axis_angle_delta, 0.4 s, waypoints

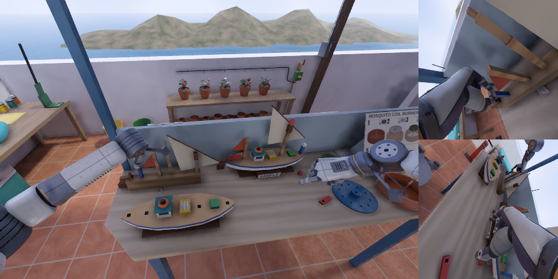R 469 -451 139, 33 -7 -94, 17 98 -1, 60, tips 15 -4 124, 15 98 125, 7 44 74, -10 40 66, -22 39 59. L 650 215 140, 0 34 -94, -100 0 0, 3, tips 16 -33 124, 19 -58 126, 7 -43 64, -9 -41 57, -19 -37 58. Base. Camera 136 -11 641, 78 -11 -61, -13 -99 0

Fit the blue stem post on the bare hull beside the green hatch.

right position: 0.0 0.0 0.0; gripper: 6.0; thumb: 0.0 0.0 0.0; index: 0.0 0.0 0.0; middle: 0.0 0.0 0.0; ring: 0.0 0.0 0.0; little: 0.1 -0.1 -0.1
left position: -3.4 -2.0 5.1; rotation: 0.00 -0.02 -1.00 9.4; gripper: 0.0; thumb: 0.1 -2.1 -0.8; index: 0.1 2.1 -0.9; middle: 0.0 0.0 0.0; ring: -0.1 0.1 0.0; little: 0.0 0.0 0.0
base: 0.0 0.0 0.0
